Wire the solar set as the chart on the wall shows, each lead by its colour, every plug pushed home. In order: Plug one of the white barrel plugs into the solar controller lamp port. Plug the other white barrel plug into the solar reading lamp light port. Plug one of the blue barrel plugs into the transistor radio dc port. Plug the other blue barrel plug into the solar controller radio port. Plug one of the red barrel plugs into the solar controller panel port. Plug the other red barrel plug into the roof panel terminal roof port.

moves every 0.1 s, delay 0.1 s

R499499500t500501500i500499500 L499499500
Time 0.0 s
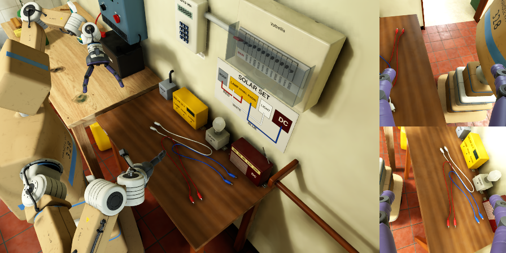C549 R464700388498565576588465532126t500426646i500574647e436684297 L413699482524559423408488463126t500575646i500426647e336659549

R499498500t500512500i500488500
R499496500
Rt500510499i500490499
Rt500507499i500490499
R498498500t500506500i500489500
Rt500505500i500488500
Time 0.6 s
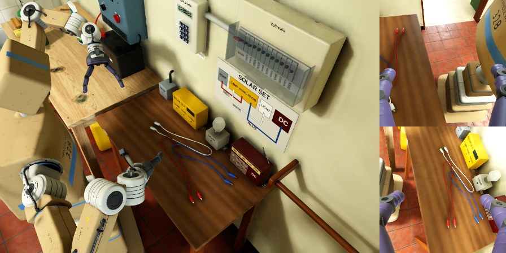C549 R464699388498565576588465532099t500441646i500557646e436684298 L413700482524559423408488462126t500575646i500426647e336659549

Rt500506500i500488500
Rt500507500i500488500
Rt500508500i500488500
R498498500t500508500i500488500
Rt500508500i500488500
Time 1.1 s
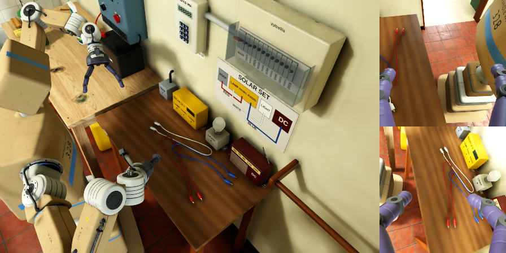C549 R464699388498565576588465532067t500453646i500537647e436684298 L413700482524559423408488462126t500575646i500426647e336659549

Rt500508500i500488500
Rt500509500i500488500
Rt500512500i500495500
Rt500512500i500495500
Rt500512500
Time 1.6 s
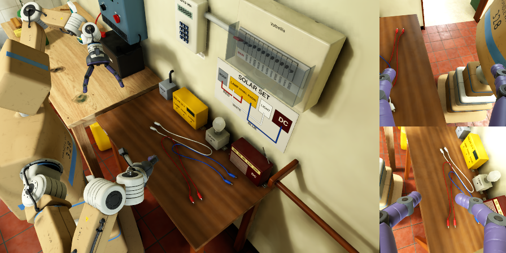C549 R464699388498565576588465532040t500467646i500524647e436684298 L413699482524559423408488462126t500575646i500426647e336659549

Rt500501500i500496499
Rt500511496i500480493
Rt500504499i500495499 B499499504
Rt500515496i500484494 B496497516
Rt500499502i500510503 B491494532
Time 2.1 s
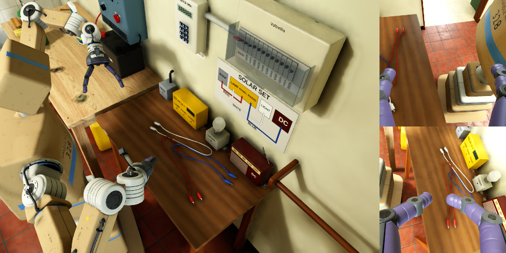C549 R464699388497565576588465533015t500479644i500512644e438684298 L413700482524559423409488462126t500575646i500426647e333659548

B487491546
Ri500512504 B485488558
B483486566
B482486568
B483486566
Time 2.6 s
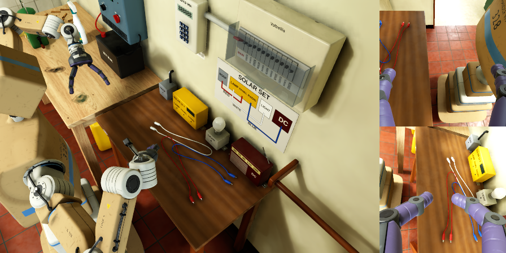C549 R464699401482565574579465550025t500478646i500520646e458684308 L394699483539559429418488444126t500575646i500426647e301659529

B485488558
B488490547
L499499500 B492493532
B496497516
B499498510
